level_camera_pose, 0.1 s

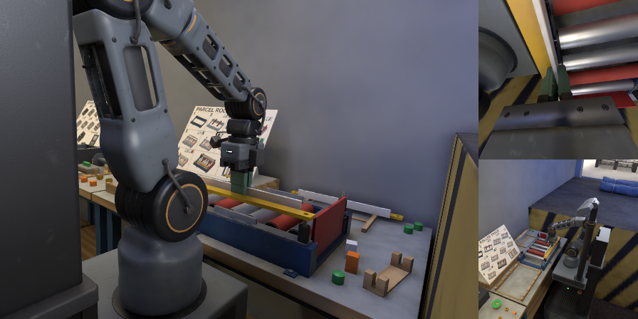R 14 169 618, 0 100 -1, 60 0 80, 6. Base. Camera 299, 1 17 99, 100 -6 0
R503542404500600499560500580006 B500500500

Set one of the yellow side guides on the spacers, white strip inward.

R503545404500600499560500580000
